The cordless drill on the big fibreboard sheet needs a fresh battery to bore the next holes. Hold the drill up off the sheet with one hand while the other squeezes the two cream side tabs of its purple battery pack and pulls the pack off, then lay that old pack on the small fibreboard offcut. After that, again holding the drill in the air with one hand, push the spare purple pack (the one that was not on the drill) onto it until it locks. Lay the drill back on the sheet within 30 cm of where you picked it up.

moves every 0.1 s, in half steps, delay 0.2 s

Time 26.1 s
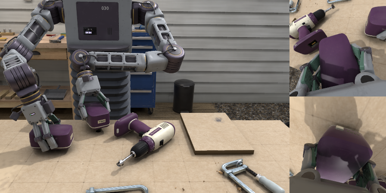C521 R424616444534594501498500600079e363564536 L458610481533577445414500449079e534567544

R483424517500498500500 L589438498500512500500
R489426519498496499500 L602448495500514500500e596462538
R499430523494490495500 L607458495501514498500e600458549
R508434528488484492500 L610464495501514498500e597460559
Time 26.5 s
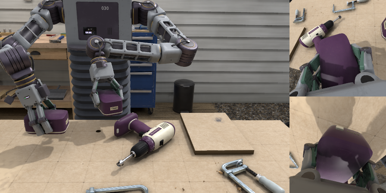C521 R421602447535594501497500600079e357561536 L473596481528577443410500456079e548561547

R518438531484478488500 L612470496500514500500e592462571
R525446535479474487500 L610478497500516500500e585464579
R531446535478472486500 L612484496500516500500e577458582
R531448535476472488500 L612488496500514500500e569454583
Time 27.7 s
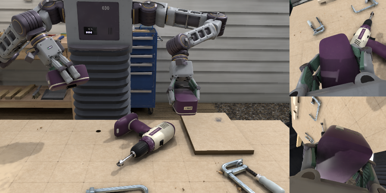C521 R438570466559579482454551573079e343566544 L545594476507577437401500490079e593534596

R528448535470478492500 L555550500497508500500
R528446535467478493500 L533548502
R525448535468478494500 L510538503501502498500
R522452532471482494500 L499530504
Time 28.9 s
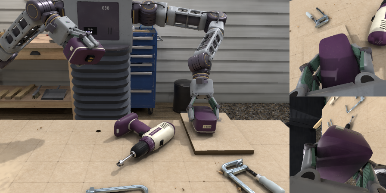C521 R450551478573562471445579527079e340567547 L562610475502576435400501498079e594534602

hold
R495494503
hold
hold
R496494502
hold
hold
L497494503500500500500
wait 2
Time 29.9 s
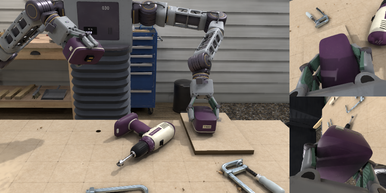C521 R450551478573562471445579527079e339567547 L562610475502576435400501498079e594534602

hold
L496492505
hold
hold
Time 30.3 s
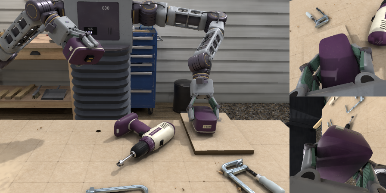C521 R450551478573562471445579527079e339567547 L562610475502576436400500498079e594533602

hold
hold
L499494502500500500532
hold
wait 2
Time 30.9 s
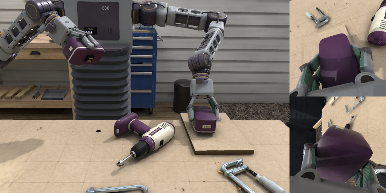C521 R450551478573562471445579527079e339567547 L562610475502577436400500498080e594533602

hold
hold
L498494506
L497486510
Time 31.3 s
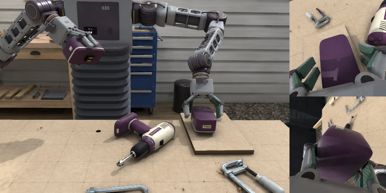C521 R450551478573562471445579527079e339567547 L562610475502576436400500498112e594533602

L496464517500498500500
L493432520502498501500
L483420520505496504500
L465432512510490506500
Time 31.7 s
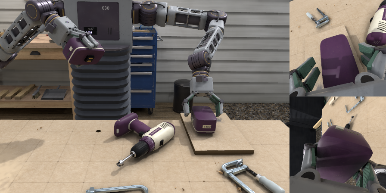C521 R450551478573562471444579527079e339567547 L562607477502577436400500497112e594532604

L446456501516482512500
L431476491521478513500
L422488486522474514500
L420494486524472515500
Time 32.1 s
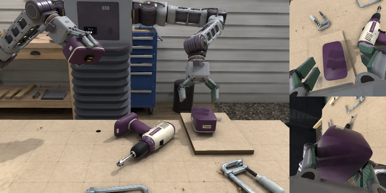C521 R450551478573562471445579527079e339567547 L555594479502581441401495489112e595530603

L421496487524472512500
L421498487525472511500e459534407
L421500487523470510500
L421500487522470508500
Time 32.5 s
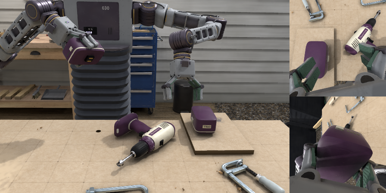C521 R450551478573562471444579527079e339567547 L539593475504590456406488468112e589539587

L421504487523470507462
L422504486523470507500
L421506487522470505500
L423508489521470503500
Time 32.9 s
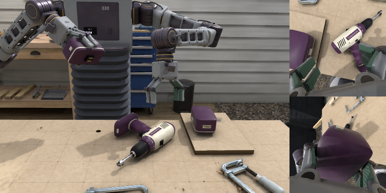C521 R450551478573562471444579527079e339567547 L523594472505596474417490446110e579545568

L430510490520472501500
L441510492517476502500
L460506494511482502500e456502465
L479502497
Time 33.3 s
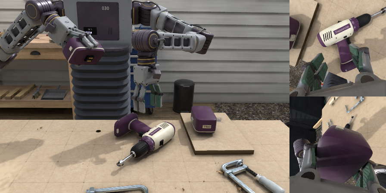C521 R450551478573562471445579527079e339567547 L507597469506599492431498428074e564549553

L493498502500498500500
hold
hold
hold
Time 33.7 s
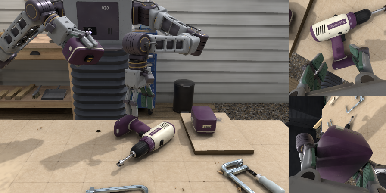C521 R449551478573562471445579527079e339567547 L501598468506600498437502422074e559549549

hold
L499508502
L499522502
L499542502500502500500
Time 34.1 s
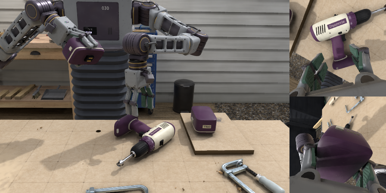C521 R449551478573562471445579527079e339567547 L501599468505600497437501422074e559549549

L500552500
L500558503
L499554502
L499546502
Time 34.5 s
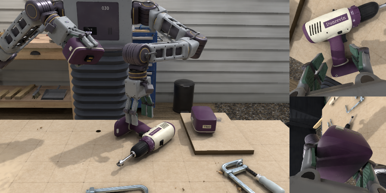C521 R449551478573562471445579527079e339567547 L501609468506600498436502423074e558553549

L497538503
L497528503
L500518503
L500508503
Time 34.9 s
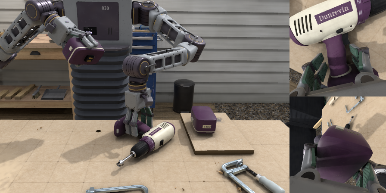C521 R449551478573562471445579527079e339567547 L501619468506600498436502423074e556557550

hold
hold
L500496503500500500460
L500496503500500500460
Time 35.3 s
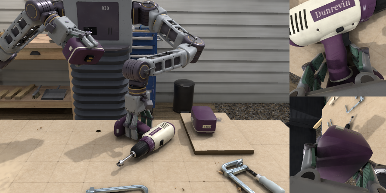C521 R449551478573562471445579527079e339567547 L501621468506600498436502423074e556558551

L500496503500500500460
L499496502500500500460
L499496502500500500490
L499496502500500500490
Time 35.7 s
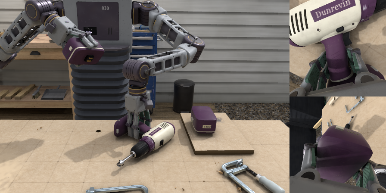C521 R449551478573562471445579527079e339567547 L501621468506600498436502423050e556558551

L499496502500500500490
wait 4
R503496505 L500490503502500504500
R509498511 L500482503505500507500
R517502517 L500464503508500512500e499486492
R521502521 L497444503510498513500
R526504522 L495420503508500518500
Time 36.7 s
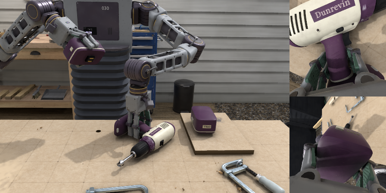C521 R451551478573562471445579527079e340567547 L501620468503600500436502423050e556558551

R527506524 L486408504509502521500
R527506524498498499500 L476396503506504524500
R526504525 L465384504499506526500
R526506525 L455392506495508530500
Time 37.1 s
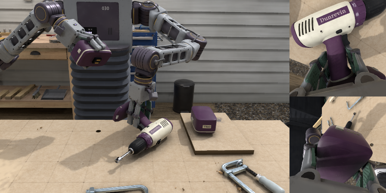C521 R456554482573562471444578527079e342569547 L500608468489599509436500423049e557554550

R524506524 L455408506494508532500e500488494
R518504518 L461434506496506526500e498494499
R512500513 L473452503494504519500e495498496
L485472503497502510500e496502499
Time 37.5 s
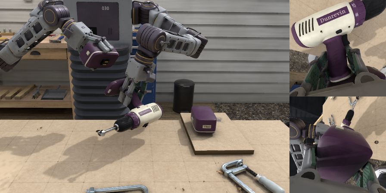C521 R463556486573561471445579526079e345570547 L492588469468594512433486427049e558551549

R500494506 Le497500497
hold
L499490502494500500500
R496492505 L499488502
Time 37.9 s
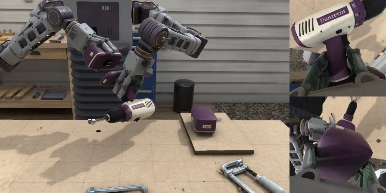C521 R465557487573561471445579527079e346571546 L488583469460591513434481428049e557551549

L500488503493500499500
L499490504493500499500
hold
R497496503 L497490503
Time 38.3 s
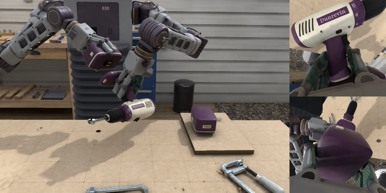C521 R465557488573561471445579527079e346571546 L488583469460591512434480428049e558551549

R500498497502502501500
R505504491503502503500 L499488502493500499500
R511510481506502502500
R515516473507504504500 L500490503
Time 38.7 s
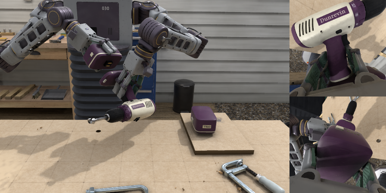C521 R465558487573562471444579527079e346571546 L488583469460591511434479428049e558552549

R515516473507504504500
R514514478505502504500
R512512484
R509508489
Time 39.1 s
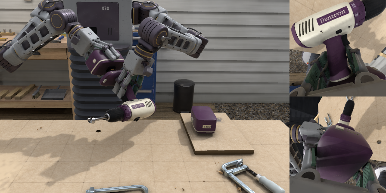C521 R468562481571565473443575533079e351570543 L488583469460591510433479428049e558552549

R507506492500502500500
R507506492
R508506494
R509506492
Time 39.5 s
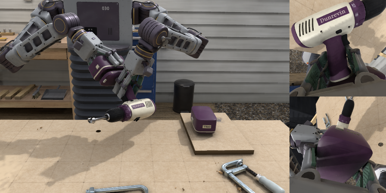C521 R471566478570567473442574534079e354570542 L488583469460591510433479428049e558552549

R509510492
R509512489
R510514488
R509514489
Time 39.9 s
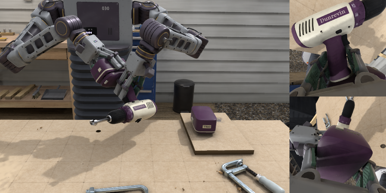C521 R473567476570566473442575533079e356570542 L489584468460591511434479427049e558552549

R509510492
hold
hold
R504504498
